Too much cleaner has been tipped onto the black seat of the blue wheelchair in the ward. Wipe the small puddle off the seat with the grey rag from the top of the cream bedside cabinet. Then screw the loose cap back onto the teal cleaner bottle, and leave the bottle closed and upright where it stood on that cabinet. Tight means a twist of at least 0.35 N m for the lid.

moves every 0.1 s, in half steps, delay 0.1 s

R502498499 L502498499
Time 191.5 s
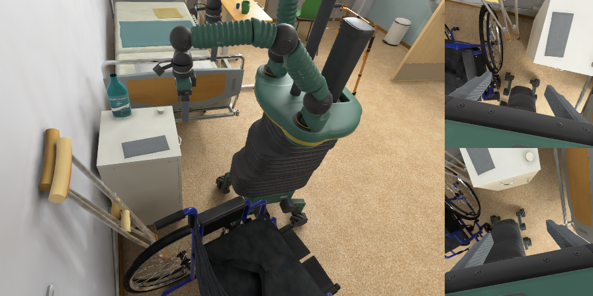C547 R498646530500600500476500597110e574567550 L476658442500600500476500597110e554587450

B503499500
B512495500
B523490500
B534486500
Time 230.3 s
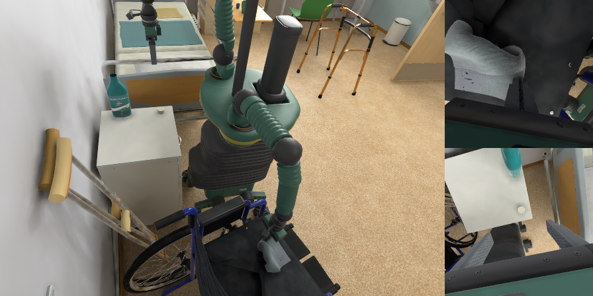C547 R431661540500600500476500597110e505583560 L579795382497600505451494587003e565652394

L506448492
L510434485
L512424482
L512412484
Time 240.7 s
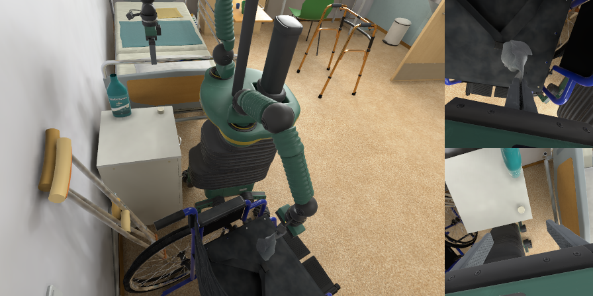C547 R430661540500600500476500597110e505583560 L580750369493599512452486587003e551623399

hold
hold
hold
hold
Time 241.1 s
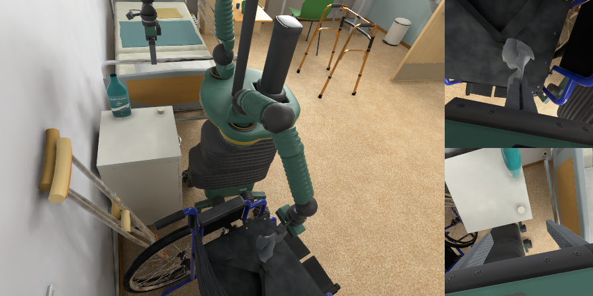C547 R430661540500600500476500597110e505583560 L580750369493599512452486587003e551623399

hold
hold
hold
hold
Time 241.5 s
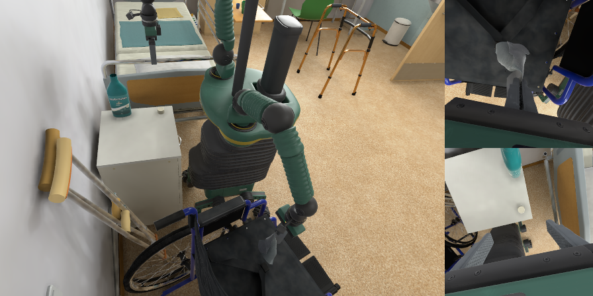C547 R430661540500600500476500597110e505583560 L580750369493599512452486587003e551623399

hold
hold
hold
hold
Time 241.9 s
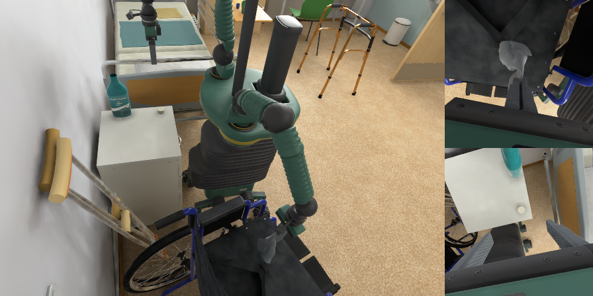C547 R430661540500600500476500597110e505583560 L580750369493599512452486587003e551623399

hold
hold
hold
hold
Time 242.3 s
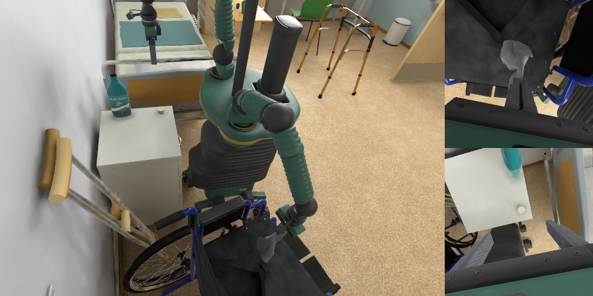C547 R430661540500600500476500597110e505583560 L580750369493599512452486587003e551623399

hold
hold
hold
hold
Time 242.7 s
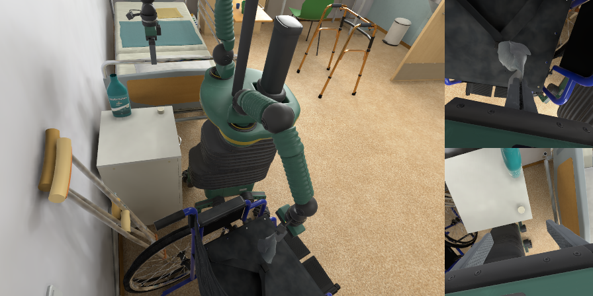C547 R430661540500600500476500597110e505583560 L580750369493599512452486587003e551623399

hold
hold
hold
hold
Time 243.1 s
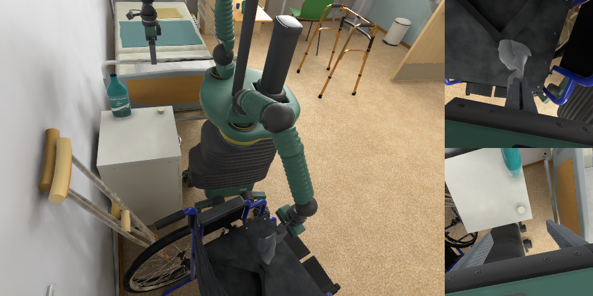C547 R430661540500600500476500597110e505583560 L580750369493599512452486587003e551623399

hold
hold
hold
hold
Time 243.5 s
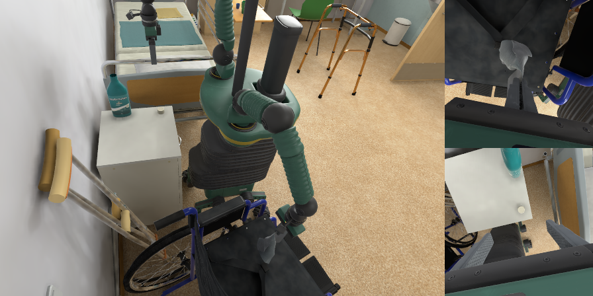C547 R430661540500600500476500597110e505583560 L580750369493599512452486587003e551623399

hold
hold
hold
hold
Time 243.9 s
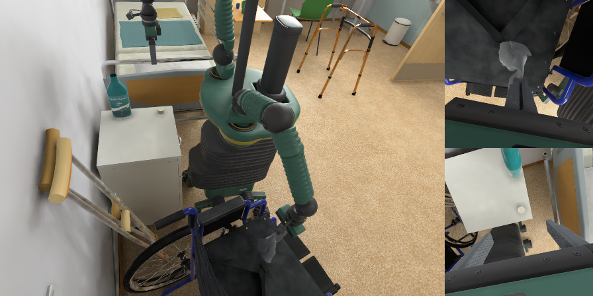C547 R430661540500600500476500597110e505583560 L580750369493599512452486587003e551623399

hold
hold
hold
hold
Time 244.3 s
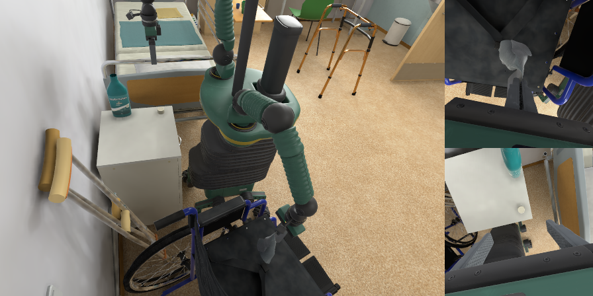C547 R430661540500600500476500597110e505583560 L580750369493599512452486587003e551623399

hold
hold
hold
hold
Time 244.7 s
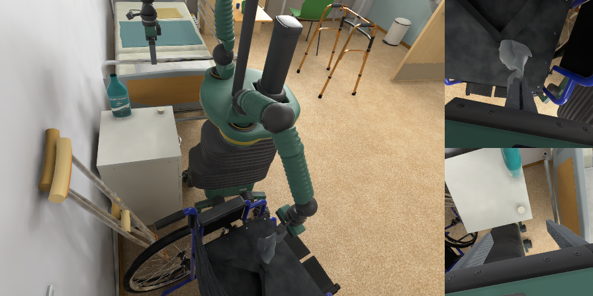C547 R430661540500600500476500597110e505583560 L580750369493599512452486587003e551623399

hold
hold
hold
R501502504500496500460 L486468502500506500500e479482508
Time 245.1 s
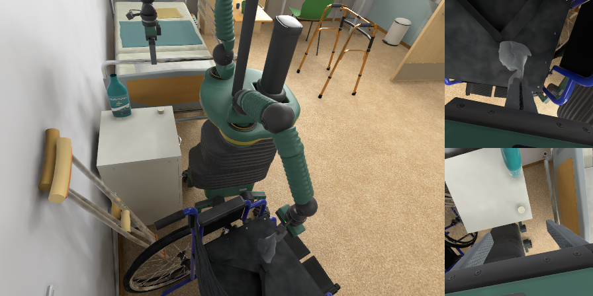C547 R430661540500600500476500597110e505583560 L580750369493599512452486587003e551623399

R501508504500490500460 L471438500498512501500
R499512504500486500463 L459414501498516501500
R501516504500482500500 L451404504500518500500
R504518505500480500500 L449398502500520500500
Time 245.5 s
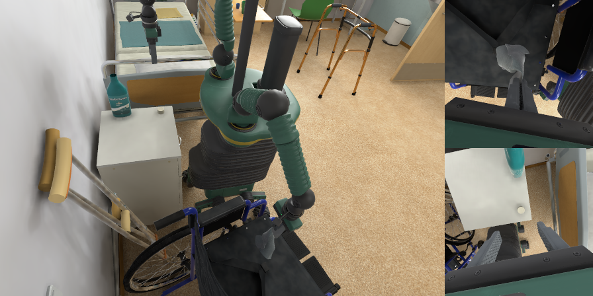C547 R430664540500600500469500595068e505583560 L573737369494599511460488591003e546615404

R503520503498478501500 L450396500501520502500
R501520504498478501500 L450398500501520502500
R501520504500478500500 L450398500501520502500
R503518503500478500500 L451398502501520502500
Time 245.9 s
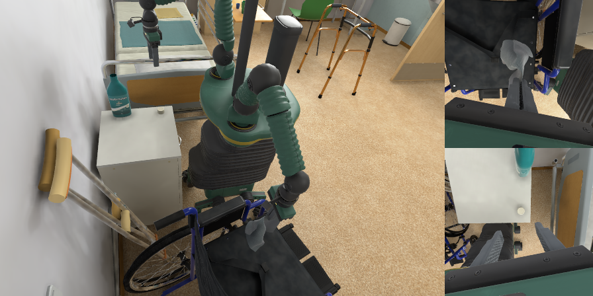C547 R431669541500600500452500588066e504583560 L561713369496599511475489596003e537599418

R503520503500478500500 L451398502499520502500
R503520503500478500500 L451398502498520501500
R501520504500478500500 L450396500500520500500
R501520504500478500500 L450396500501520502500
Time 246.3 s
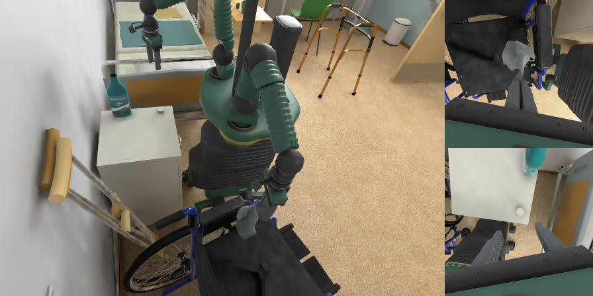C547 R431673541500600500440500580066e504583559 L551695369497599510488490599003e534593428

R503518503500478500500 L450398500501520502500
R503518503498478501500 L450398500499520502500
R503520503498478501500 L450398500498520501500
R501520504500478500500 L447400503498520501500
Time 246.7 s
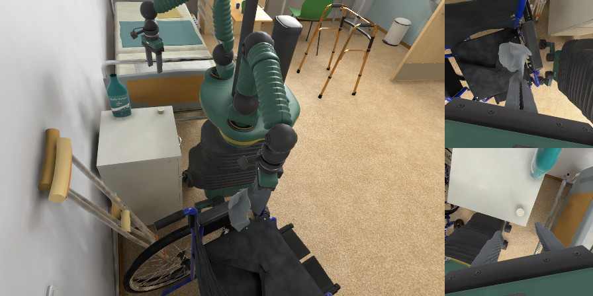C547 R431678541500600500427500569066e503584559 L541674368498600509503491600003e533589437

R503520503500478500500 L440404507501520502500
R503520503500478500500 L429416512501522502500
R503518503501478502500 L418432519499524502500
R501518504501476502500 L407452531498524501500
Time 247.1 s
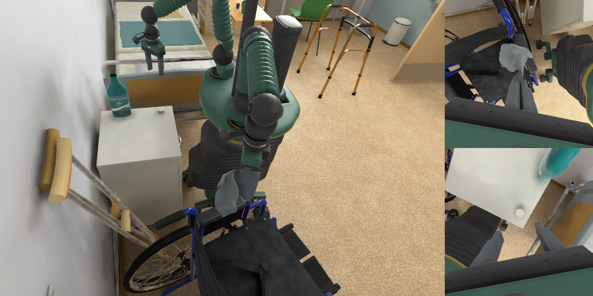C547 R431683541500600500417500556066e501584559 L526655370499600508518492598003e532587442

R501520504500476500500 L401472539498522501500
R501520504500478500500 L398486544499520502500
R503520503498478501500 L399494546499520502500
R503520503498478501500 L402500549501520502500
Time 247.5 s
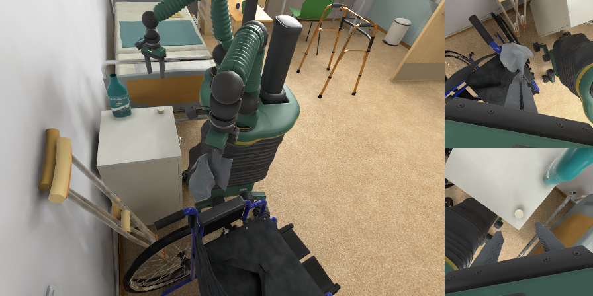C547 R431688542500600500408500539066e499584559 L502650379500600507535494593003e529585448

R503518503500478500500 L405506552501520502500
R503518503500478500500 L409514559499520502500
R503520503500478500500 L415522566499522502500
R503520503500478500500 L428534575499522502500
